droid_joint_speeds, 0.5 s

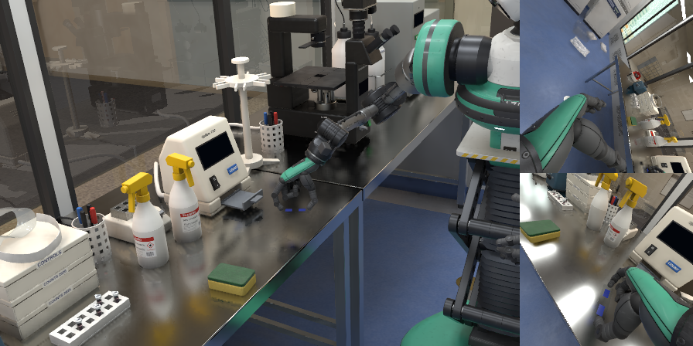R joints -34 37 32 130 18 -73 75, 347 -477 58, 20 11 -97, 44 -90 -1, 40, tips 15 9 117, 15 85 118, 6 45 65, -10 41 58, -22 41 52. L joints 15 26 -6 115 74 -59 63, 501 75 220, -5 -99 -13, -93 -1 38, 96, tips 15 12 123, 21 -106 124, 4 -106 125, -13 -107 122, -28 -104 102. Torso joints 227. Camera 1524 229 764, -76 -52 -40, -54 84 -8

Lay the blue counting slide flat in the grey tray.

[0.40, -0.03, -0.14, -0.15, -0.31, -0.68, 0.60, 0.74, 0.000, 0.000, 0.000, 0.000, 0.000, 0.000, 0.000, 0.000, 0.000, 0.000, 0.000, 0.000, 0.000, 0.000, 0.000, 0.00, 0.00, 0.00, 0.00, 0.00, 0.00, 0.00, 0.00, 0.000, 0.000, 0.000, 0.000, 0.000, 0.000, 0.000, 0.000, 0.000, 0.000, 0.000, 0.000, 0.000, 0.000, 0.000, 0.001]
